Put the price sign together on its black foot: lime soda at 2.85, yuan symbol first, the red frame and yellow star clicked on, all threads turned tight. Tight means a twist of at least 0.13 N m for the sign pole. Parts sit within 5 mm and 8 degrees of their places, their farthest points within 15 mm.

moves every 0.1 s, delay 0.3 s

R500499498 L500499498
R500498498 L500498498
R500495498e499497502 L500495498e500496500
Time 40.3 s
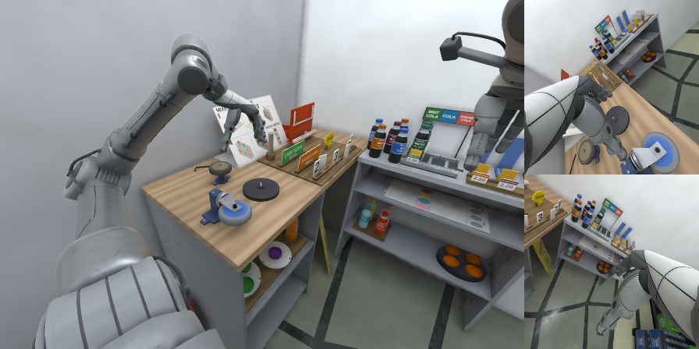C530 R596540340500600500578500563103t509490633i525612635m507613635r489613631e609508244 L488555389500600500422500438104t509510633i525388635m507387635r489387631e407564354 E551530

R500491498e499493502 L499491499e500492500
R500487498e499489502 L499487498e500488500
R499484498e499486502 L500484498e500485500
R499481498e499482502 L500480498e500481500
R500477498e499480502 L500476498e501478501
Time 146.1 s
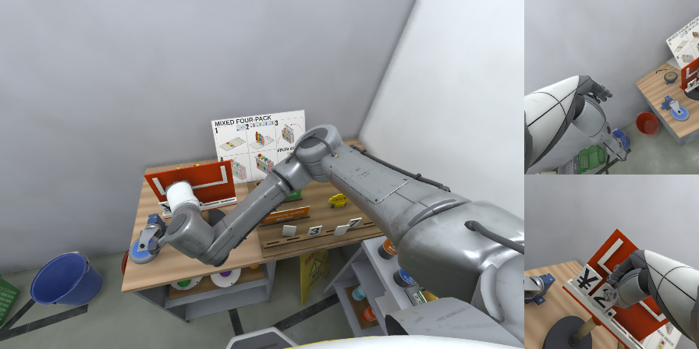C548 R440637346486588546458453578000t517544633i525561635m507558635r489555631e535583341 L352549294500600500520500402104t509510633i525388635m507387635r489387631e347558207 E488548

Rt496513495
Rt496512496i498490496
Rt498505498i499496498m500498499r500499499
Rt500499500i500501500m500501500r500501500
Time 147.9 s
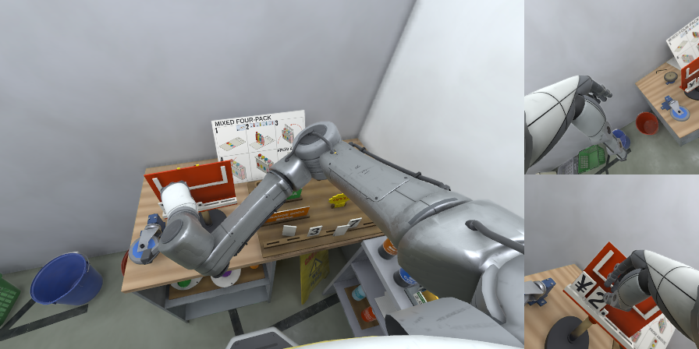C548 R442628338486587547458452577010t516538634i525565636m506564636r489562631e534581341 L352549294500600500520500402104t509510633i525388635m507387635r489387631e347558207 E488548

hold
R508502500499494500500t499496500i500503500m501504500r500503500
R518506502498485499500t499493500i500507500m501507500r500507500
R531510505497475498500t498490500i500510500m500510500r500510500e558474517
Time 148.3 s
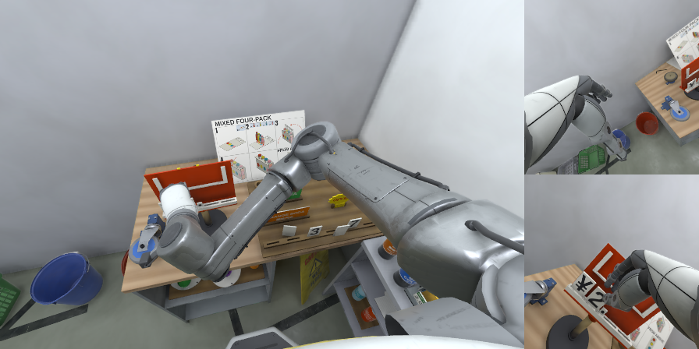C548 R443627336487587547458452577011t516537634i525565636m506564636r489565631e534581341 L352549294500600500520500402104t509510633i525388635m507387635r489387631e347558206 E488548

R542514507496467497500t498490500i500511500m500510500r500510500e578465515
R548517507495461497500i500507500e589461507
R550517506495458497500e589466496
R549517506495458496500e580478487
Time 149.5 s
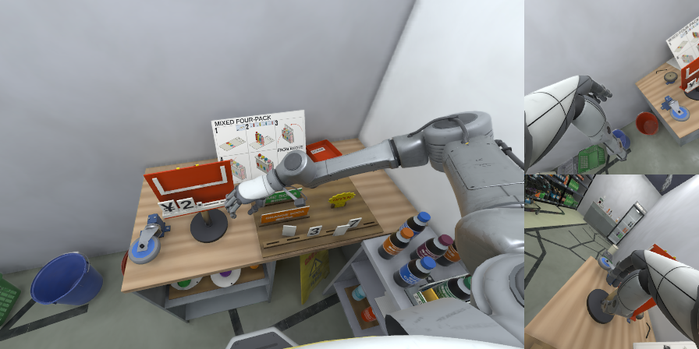C548 R488646341471596498409472470037t514524634i525577636m507577636r489578632e601571335 L352548294500600500520500402104t509510633i525388635m507387635r489387631e346559206 E488548

R546519505503458494500
R544521505504460494500
R537524504504466495500
R526525502503476496500
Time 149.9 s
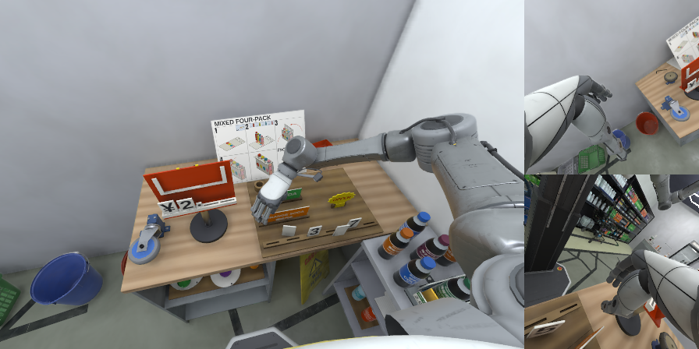C548 R508654344483598486442478422037t514524634i525577636m507577636r489578632e595572337 L352549294500600500520500402104t509510633i525388635m507387635r489387631e346559206 E488548

R514522501502487497500
R506515500
R502507499500499499500
hold
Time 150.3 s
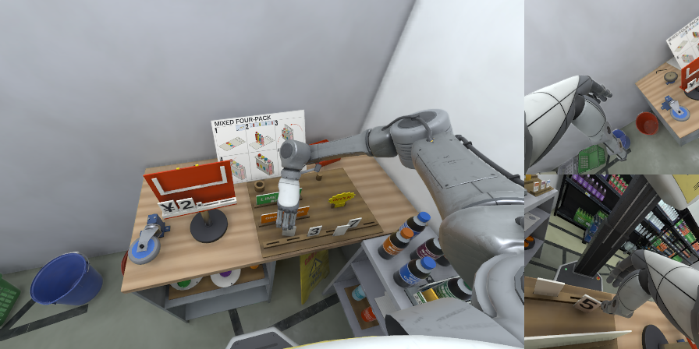C548 R524665345496599486485485402037t514524634i525577636m507577636r489578632e586573341 L352548294500600500520500402104t509510633i525388635m507387635r489387631e346559206 E488548

hold
hold
hold
R504505499t501505500i500496500m500496500r500496500
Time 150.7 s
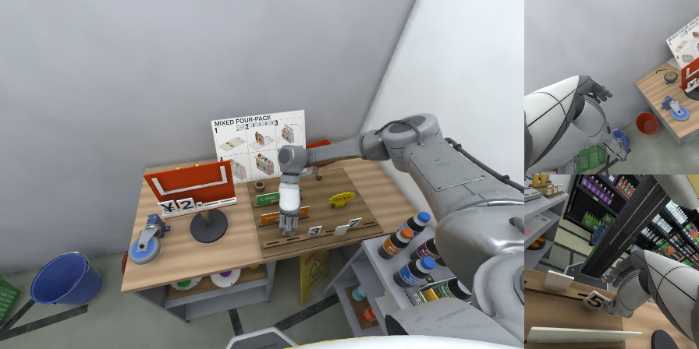C548 R525669346498599486488486402037t514524634i525577636m507577636r489578632e583575341 L352548294500600500520500402104t509510633i525388635m507387635r489387631e346559206 E488548

R506511499t501507500i500494500m500494500r500495500
R505513499r500495500
R503513499t501505500i500494500m500494500r500495500
R502512499t501504500i500494500m500494500r500495500
R502510499t501504500i500494500m500494500r500495500
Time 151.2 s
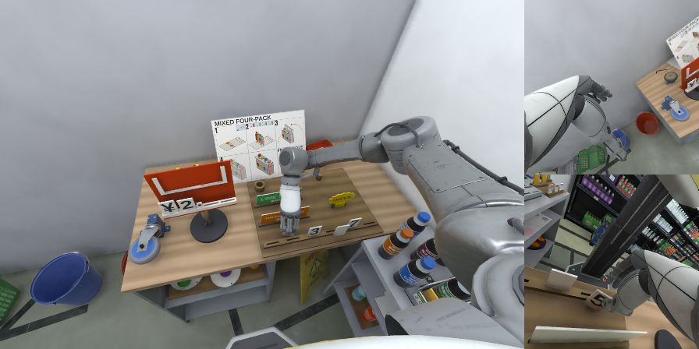C548 R526672346498599486488486402028t515529634i525573636m507573636r489574632e583577340 L352548294500600500520500402104t509510633i525388635m507387635r489387631e346559206 E488548

R501506499t501504500i500494500m500494500r500494500
Rt501504500i500494500m500494500r500494500
Rt501504500i500494500m500494500r500494500
R502499499t501504500i500494500m500494500r500494500
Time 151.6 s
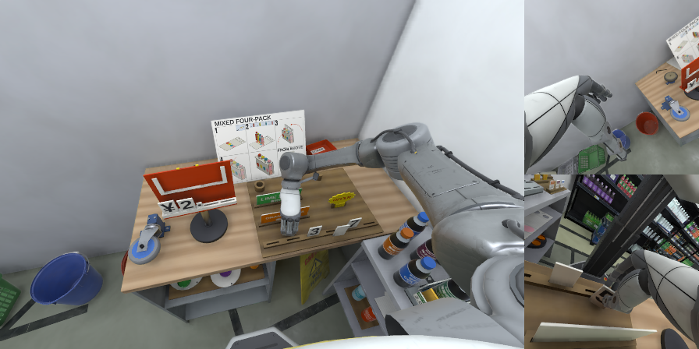C548 R527677346499599486488486402016t516534634i525566636m507566636r489568632e582581340 L352548294500600500520500402104t509510633i525388635m507387635r489387631e346559206 E488548

Rt501504500i500494500m500494500r500494500
Rt501504500i500494499m500495499r500494500
hold
Rt501507498r500494500
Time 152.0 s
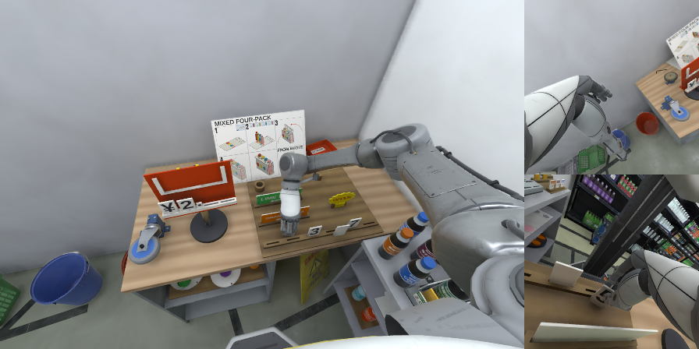C548 R527677346499599486488486402004t517538634i525559636m507559636r489561632e582581339 L352548294500600500520500402104t509510633i525388635m507387635r489387631e346559206 E488548

Rt501513495i499494497m500497498r500495500
R501498499t502518493i498491496m499496498
R501494499t502517494i498490496r500496498
R501488499t502517494i497489496m499495498r500495498
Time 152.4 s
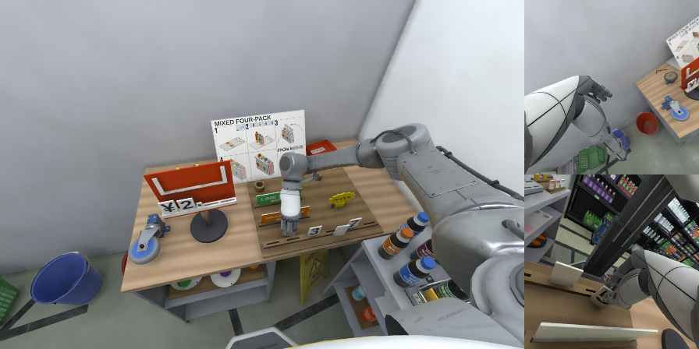C548 R527677346498599486488486402001t517539635i525557636m507556636r489555632e582581340 L352548294500600500520500402104t509510633i525388635m507387635r489387631e346559206 E488548

R501482499t502517494
R501476499t502517494m500496498r500496498e503482505
R501468499t502518494e506477505
R501462499t501518494
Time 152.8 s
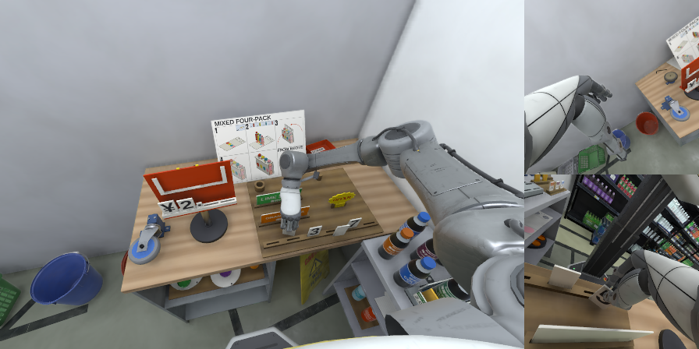C548 R527674345499599486488486402000t517540634i525557636m506555635r488553632e583579340 L352548294500600500520500402104t509510633i525388635m507387635r489387631e346559206 E488548

R501466500t501518494m500497499r501498499
R502475500t501517494
R502487499t501517494
R501495499t501518493
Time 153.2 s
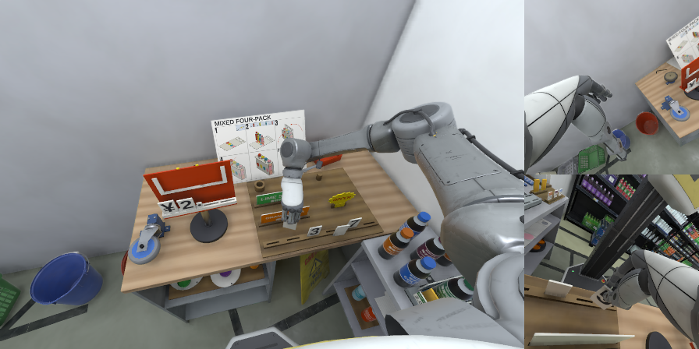C548 R527660346498599487488487402000t517540634i524557636m506555635r488552631e587569341 L352548294500600500520500402104t509510633i525388635m507387635r489387631e346559206 E488548

Rt501518493
Rt501518493
Rt501517493
Rt501517494
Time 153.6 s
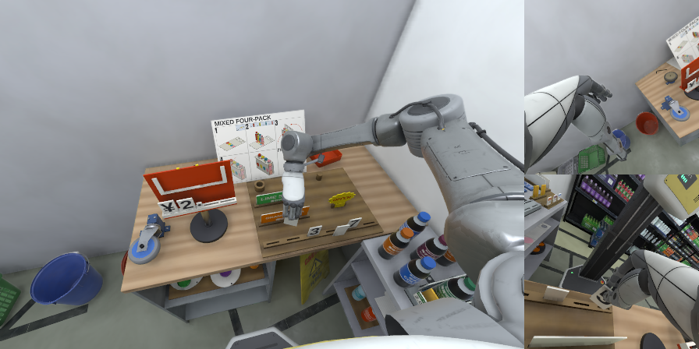C548 R527655345498599486488486402000t517540634i524557636m506555635r489553632e588565342 L352548294500600500520500402104t509510633i525388635m507387635r489387631e346558206 E488548

R501500499t501517494
Rt501517494
Rt501518494
R502500499t501518494
Rt501518494
Rt501518493
R497497499500505501500t501517493
R490493499500514501500t501517494
R483487499499526503500t500517494
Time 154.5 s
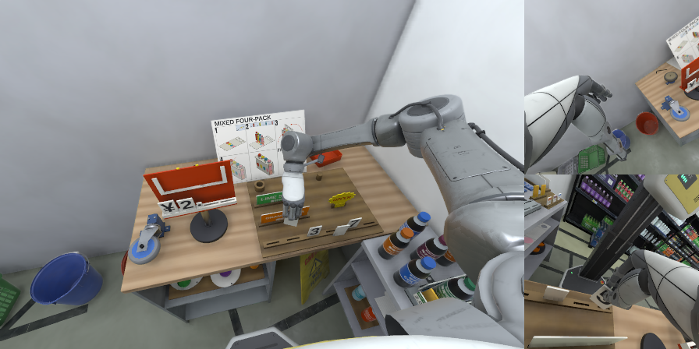C548 R527655345498599486488486402000t517540634i524557636m506555635r489553632e588565341 L352548294500600500520500402104t509510633i525388635m507387635r489387631e346559206 E488548

R476483498499537504500t501518494m500497499
R472480498499544505500t500518494
R469478498499547506500t500518494
R468477497499548506500t500518493
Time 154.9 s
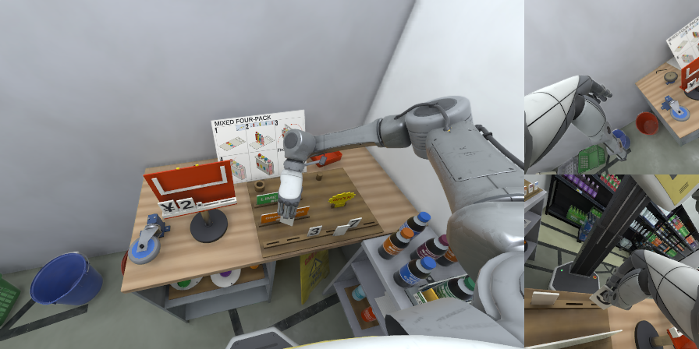C548 R522653345494599486468485406000t517540634i524557636m506555635r489553632e593565340 L352548294500600500520500402104t509510633i525388635m507387635r489387631e347559206 E488548

R467477497500549506500t500518493
R467478497501547506500t500518493
R469480496502543506500t500517493
R470481495503540506500t500517494
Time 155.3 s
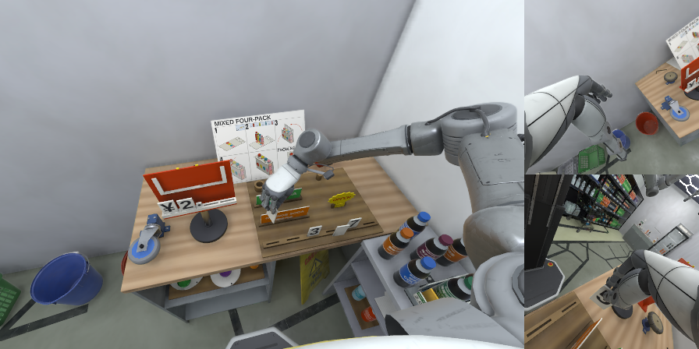C548 R508644345481598494418481446000t517540634i524557636m506555636r489553632e606564333 L352548294500600500520500402104t509510633i525388635m507387635r489387631e346559206 E488548

R469479495503539506500t500517493e447442529
R470479497503539504500t500518494e446467525
R472482498504541501500t500518494
R471482497505544501500t500517494
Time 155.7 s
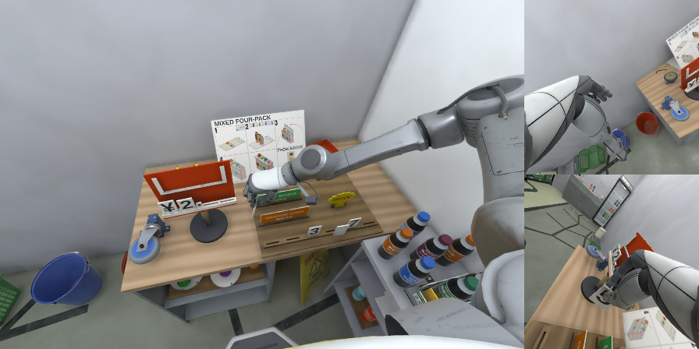C548 R493636345475596511403475506000t517540634i524557636m506555636r489553632e603549336 L352548294500600500520500402104t509510633i525388635m507387635r489387631e346558206 E488548

R470485499506544500500t500518493m500498498e415517519
R470493504505542500500t500518493e413523511
R474501508505532500500t500518494
R485508510503517499500t500517494
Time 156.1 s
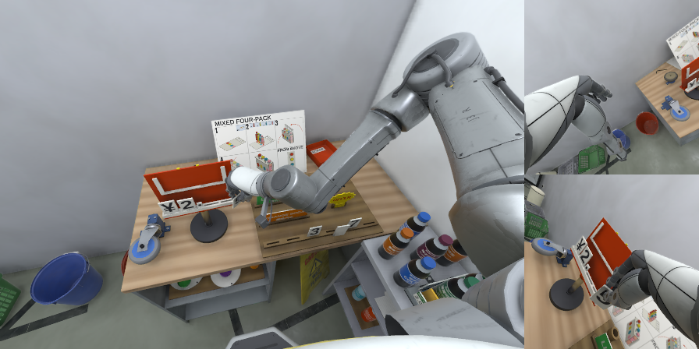C548 R480628346483595528426469559000t517540634i524557636m506555636r489553632e578542346 L352549294500600500520500402104t509510633i525388635m507387635r489387631e347559206 E488548

R496509509502506499500t500517494
R502505504t500517493
Rt500517493
Rt500517493
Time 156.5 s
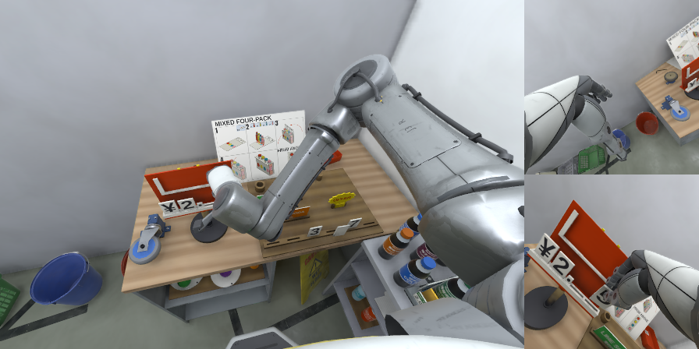C548 R471628349498593536459466585000t517541634i524557636m507556635r489553632e553551349 L352549294500600500520500402104t509510633i525388635m507387635r489387631e348559206 E488548

Rt500517494
Rt500517494
Rt500517494m500498500
Rt500517494
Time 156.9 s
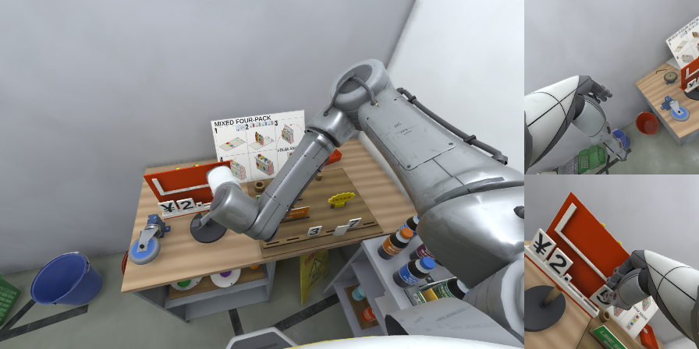C548 R470629351499593537460465585000t517540634i524557636m507556635r489553632e551553349 L352549294500600500520500402104t509510633i525388635m507387635r489387631e346559206 E488548

Rt500517494
Rt500517494
R501500499t500518494
R501503500500501501500t500518494
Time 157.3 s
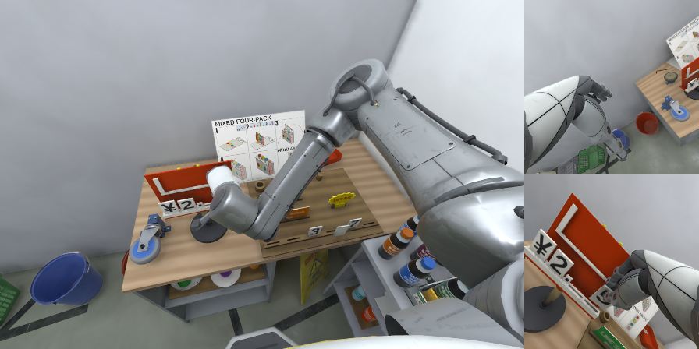C548 R470629351499593537460465585000t517540634i524557636m507556636r489553632e551553349 L352549294500600500520500402104t509510633i525388635m507387635r489387631e347559206 E488548

R501506501t500517494
R501507500t499517494
R502507499t499517494e495504499
R502506499t499517494i498490496
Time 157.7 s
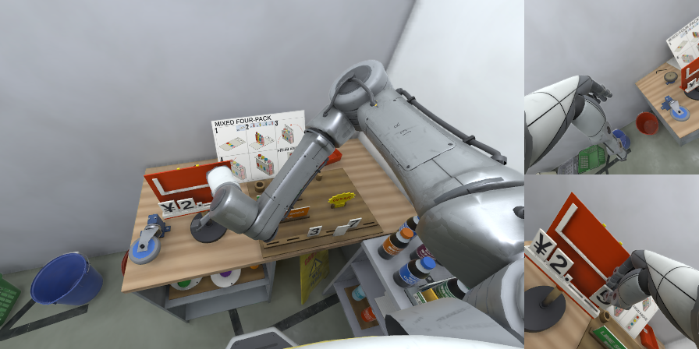C548 R470630351499593537460465585000t517541634i524557636m507556636r489553632e551554349 L352549294500600500520500402104t509510633i525388635m507387635r489387631e347559206 E488548

R501504500t499517494
R501502500t499517494
R501502500t499517494
Rt499517494
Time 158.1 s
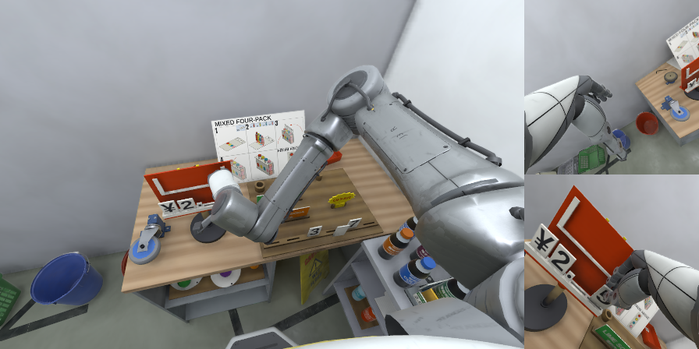C548 R470633351499593538461465585000t517541634i524557636m507556636r489553632e550555349 L352549294500600500520500402104t509510633i525388635m507387635r489387631e347559206 E488548

R501501499t499517494
R500501499t499517494
R499500499t499517494
R500500499500500501500t499517494
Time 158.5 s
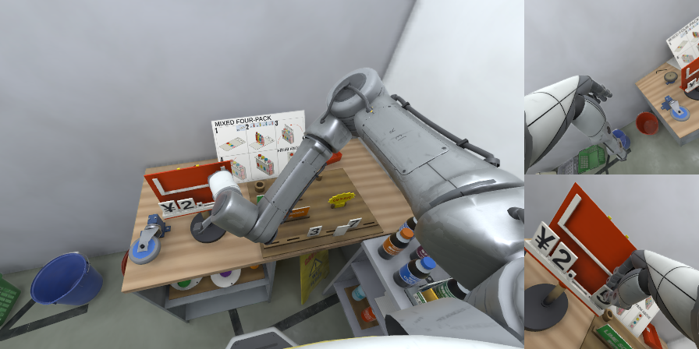C548 R470635352499593537461465585000t517541634i524557636m507556636r489553632e550556349 L352549294500600500520500402104t509510633i525388635m507387635r489387631e347559206 E488548

R502500499500500502500t499517494
R504501500499500504500t499517494
R506502500499500506500t499517494
R505501500499500504500t499517494
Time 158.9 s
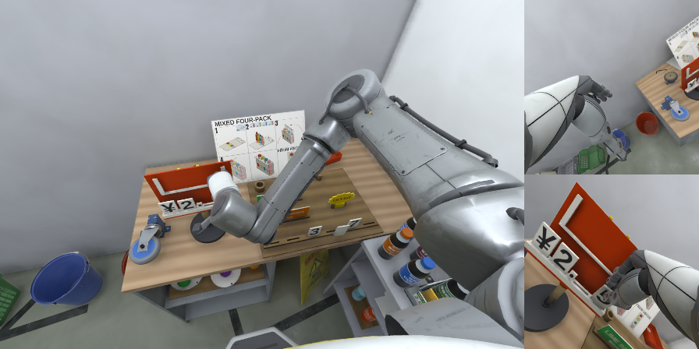C548 R470635351498593537461465585000t517541634i524557636m507556636r489553632e550557348 L352549294500600500520500402104t509510633i525388635m507387635r489387631e347559206 E488548

R503500499t499517494i499490496
Rt499517494
Rt499517493
Rt499517493
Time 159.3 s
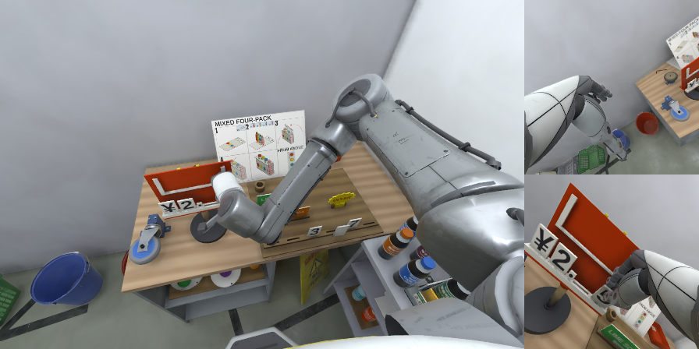C548 R471636352493593536463464586000t517541634i524557636m507556636r489553632e554559348 L352549294500600500520500402104t509510633i525388635m507387635r489387631e347559206 E488548

Rt499517493
R502500500501500501500t499517493
R502501501503500502500t499517494
R502502502506500503500t499517494e495506499
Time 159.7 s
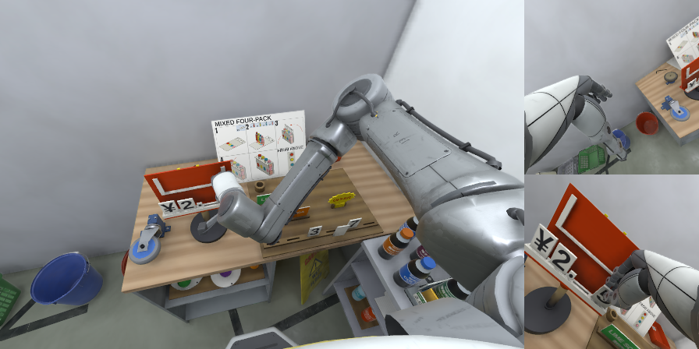C548 R471636352493593536463464586000t517540634i525557636m507556636r489553632e554559348 L352549294500600500520500402104t509510633i525388635m507387635r489387631e347559206 E488548

R502503503508499503500t499517494
R501503503508499503500t499517494
R501504502506499502500t499517494r500496498
R502503502504500502500t499516494m500497498
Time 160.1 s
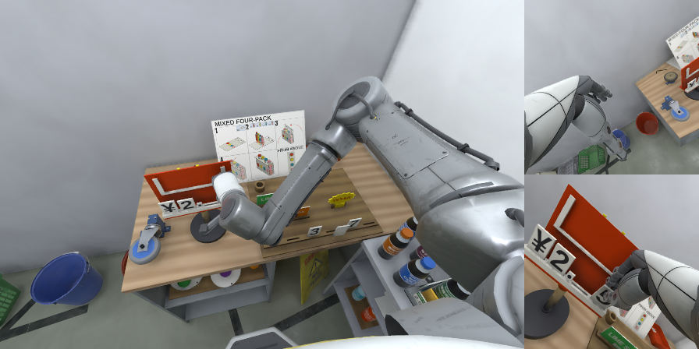C548 R471636353490591540464459584000t517540634i525557636m507556636r489553632e554560348 L352549294500600500520500402104t509510633i525388635m507387635r489387631e347559206 E488548

R502502501502500501500t499516494
R501502500t499516494
Rt499516495
Rt499516495
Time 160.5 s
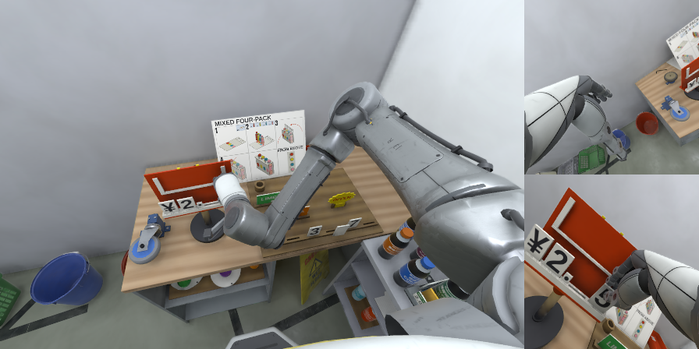C548 R471637354487587548465450579000t517541634i526558636m507556636r489554632e553563348 L352549294500600500520500402104t509510633i525388635m507387635r489387631e347558207 E488548

Rt499509497i499494498m499498499r500497499
Rt500501500i500499500m500499500r500499500
Rt500499500i500501500m500501500r500501500
hold
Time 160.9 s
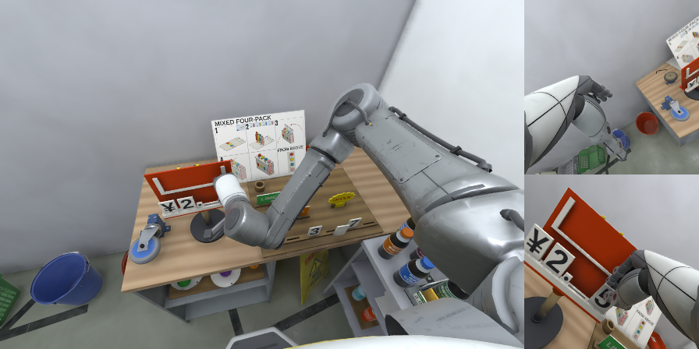C548 R471637354487586549465450579000t517541634i526558636m507556636r489554632e553563348 L352548294500600500520500402104t509510633i525388635m507387635r489387631e347558207 E488548

Rt500499499i499500499m500501499r500501499
Ri500501499m500501499r500501500
R502496498t499496500i500504500m500505500r500505500
R503488496t499494500i500507499m500507500r500507499
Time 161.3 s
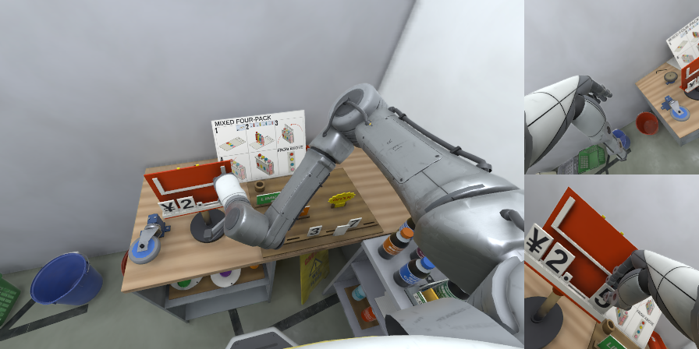C548 R471637354487586549465450579003t517539634i526560637m507557636r489556633e553563348 L352549294500600500520500402104t509510633i525388635m507387635r489387631e347558206 E488548

R504482491i499505499r500509499e499490501
R505481484t500498501i499502500r500506499e497491501
R506483479t500501501m499501500r500503500e496496500
R506485479t500503501e497499500
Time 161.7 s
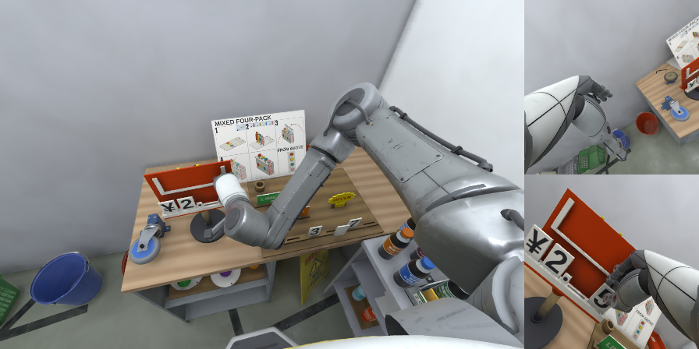C548 R471635353487586549465450579010t516536634i526563636m507562636r489560632e554563348 L352549294500600500520500402104t509510633i525388635m507387635r489387631e347558206 E488548

R505489484i500499500e495500499
R503495492
hold
hold
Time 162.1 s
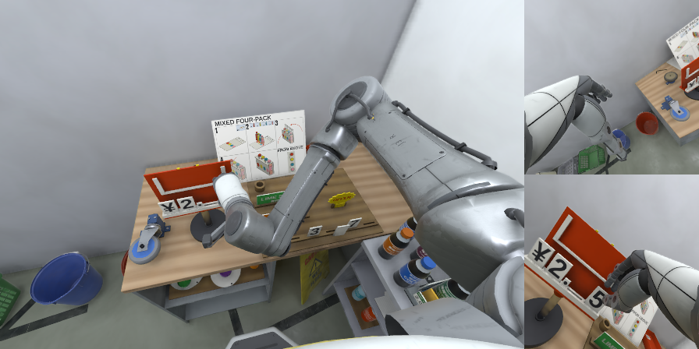C548 R473628346487586549465450579014t516535635i525566636m506565635r489566631e553560348 L352549294500600500520500402104t509510633i525388635m507387635r489387631e347558206 E488548

Re504508499
Re515526496
Re523540492
R502499499e525545489
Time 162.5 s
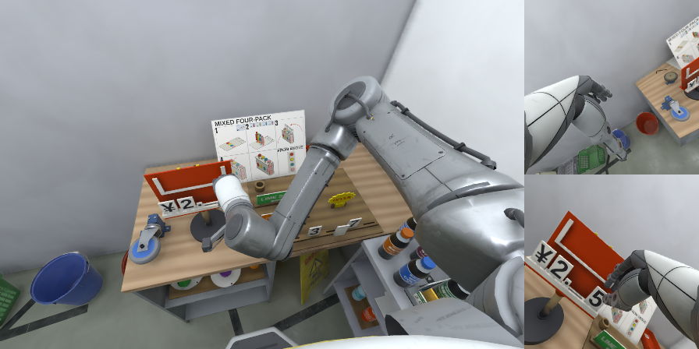C548 R473627344487586549465450579012t516536635i525565636m506565635r489566631e552560348 L352549294500600500520500402104t509510633i525388635m507387635r489387631e347558206 E488548

Re523546486
Re520546483
Re518545480
Re516545477
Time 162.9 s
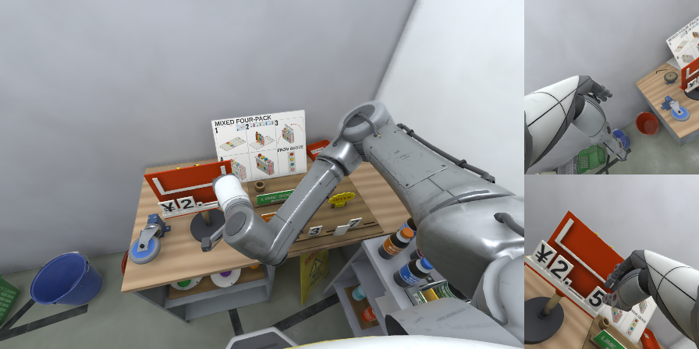C548 R473626344487587548465450579012t516536635i525565636m506565635r489566631e561574345 L352548294500600500520500402104t509510633i525388635m507387635r489387631e347558206 E488548

R508502500501495500500t500497500i500502500m500502500r500502500e525528482
R519505501500487500500t499494500i500506500m500506500r500506500
R531509502498477499500t499491500i500509500m500509500r500509500
R543513502497467498500t498490500i500511500m500511500r500511500e588448489
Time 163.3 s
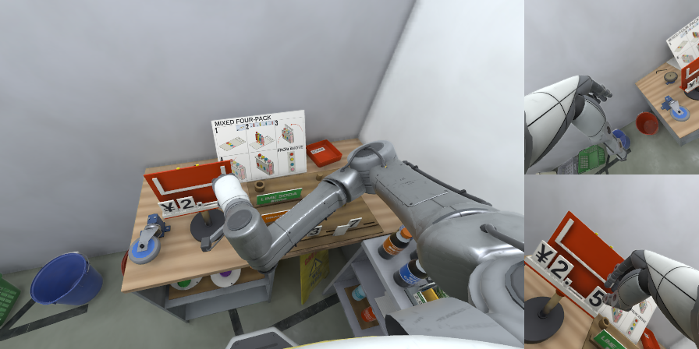C548 R473627344487587548465451579012t516536635i525565636m506565635r489565631e569594337 L352548294500600500520500402104t509510633i525388635m507387635r489387631e347558206 E488548

R550514502496462497500e591438479
R550514501495462497500e578443471
R547514501495463497500e561461466
R546515501495463495500e549487461
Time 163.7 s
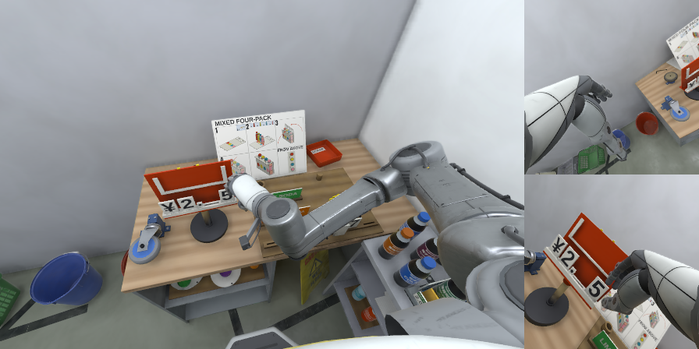C548 R484631345475588541440453565029t515528635i525573636m506574635r489574631e596585333 L352549294500600500520500402104t509510633i525388635m507387635r489387631e347558206 E488548

R548516502496462494500e535508463
R551516503497461495500e520513474
R553518504498460494500e505507492
R552516503498458494500e493500508
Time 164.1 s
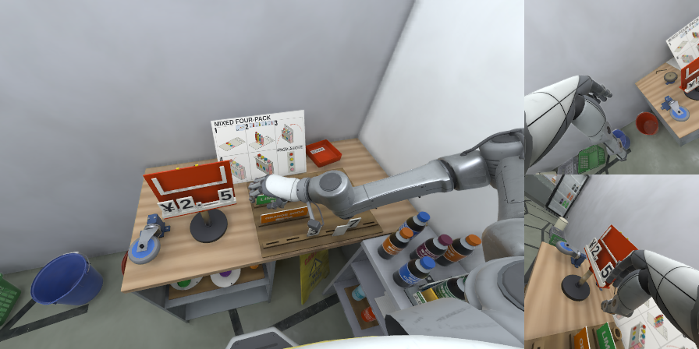C548 R503637345465592519412461525037t514524635i525578636m506578635r489578631e623569319 L352548294500600500520500402104t509510633i525388635m507387635r489387631e346559207 E488548

R551515503499458494500
R550516503500458493500
R549516502502458493500
R549516501503457494500
